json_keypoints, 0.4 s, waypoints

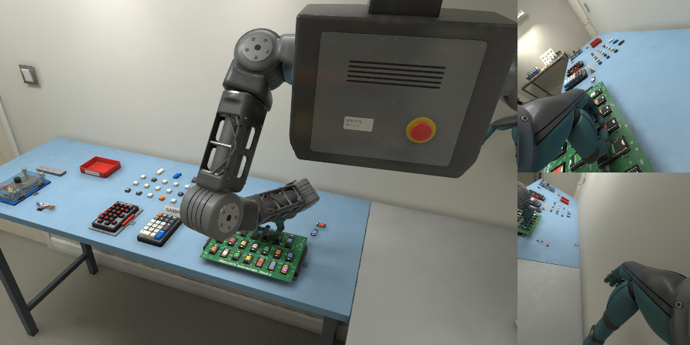R 352 -381 308, 1 0 -100, 64 77 0, 96, tips 15 -12 123, 21 106 124, 4 106 125, -13 107 122. L 162 249 24, 0 1 -100, -13 -99 0, 0, tips 18 -35 106, 19 -56 106, 6 -43 74, -10 -40 66. Base. Camera -721 81 803, 83 19 -52, 23 -97 1
{"right": {"points": [351.3, -380.7, 427.6, 315.1, -425.7, 307.5, 389.8, -336.9, 307.7], "thumb": [14.9, -12.0, 123.1], "index": [21.1, 105.6, 124.2], "middle": [4.0, 106.3, 125.3], "ring": [-12.5, 106.7, 121.6]}, "left": {"points": [162.0, 248.8, 143.5, 160.4, 239.5, 23.5, 163.1, 259.4, 23.6], "thumb": [17.6, -34.5, 105.8], "index": [18.9, -55.7, 106.0], "middle": [6.1, -43.1, 73.8], "ring": [-9.9, -40.4, 65.7]}, "base": [0.0, 0.0, 0.000]}

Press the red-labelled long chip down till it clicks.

{"right": {"points": [351.3, -381.0, 427.6, 315.2, -426.0, 307.5, 389.8, -337.2, 307.8]}, "left": {"points": [161.8, 248.9, 131.4, 160.5, 238.6, 11.5, 163.1, 258.4, 11.4], "thumb": [18.5, -42.5, 101.7], "index": [20.2, -49.7, 103.8], "middle": [6.8, -43.2, 71.2], "ring": [-9.9, -40.4, 62.7]}}
